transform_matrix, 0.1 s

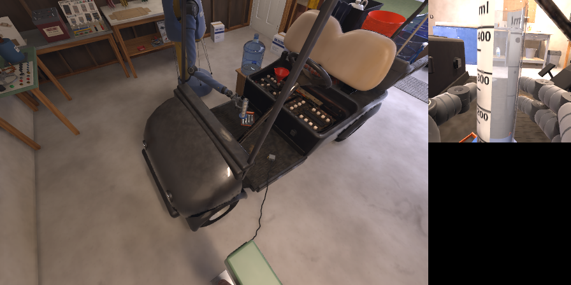R 762 -926 522, 66 -75 -1, -75 -66 0, 50, tips 0 -39 176, 15 34 178, -15 34 178. Base. Camera 686 -2346 1822, -10 58 -81, 99 17 0
matrix: 0.002 -0.752 0.659 0.762 -0.006 -0.659 -0.752 -0.926 1.000 -0.002 -0.006 0.522; gripper: 0.050; thumb: 0.000 -0.039 0.176; index: 0.015 0.034 0.178; middle: -0.015 0.034 0.178
base: 0.000 0.000 0.000

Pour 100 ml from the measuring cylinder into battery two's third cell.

matrix: 0.000 -0.752 0.659 0.761 -0.004 -0.659 -0.752 -0.925 1.000 -0.003 -0.002 0.525; gripper: 0.035; thumb: 0.000 -0.012 0.169; index: 0.015 0.009 0.171; middle: -0.015 0.009 0.171
